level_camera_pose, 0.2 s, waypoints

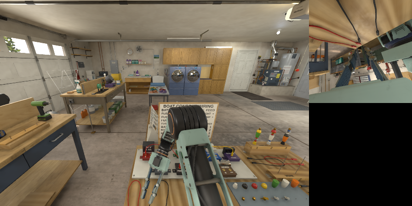R -30 588 340, -37 64 -67, 87 -1 -49, 30. Base. Camera 682, 0 34 94, 100 0 0
R493647335463564433587499451030 B500500500

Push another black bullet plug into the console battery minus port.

R491654334460561432586500450030
